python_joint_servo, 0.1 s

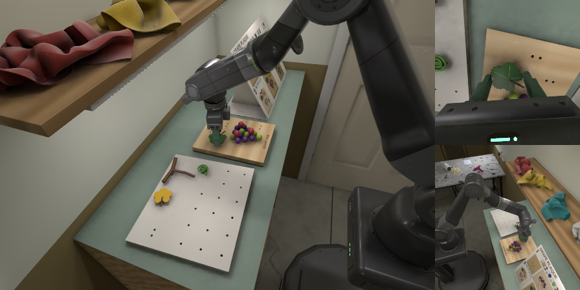R joints 9 49 74 0 57 -27, 611 -155 52, 1 0 -100, 30 -95 0, 61. Torso joints 472. Base. Camera 356 394 583, 31 -66 -69, -93 -37 -6
arm.servo_j([0.161, 0.851, 1.291, 0.002, 0.993, -0.470])
arm.gripper.move(0.061)
torso.move(0.472)
base.move(0.000, 0.000, 0.000)

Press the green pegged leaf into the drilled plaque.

arm.servo_j([0.160, 0.854, 1.293, 0.003, 0.986, -0.470])
arm.gripper.move(0.051)
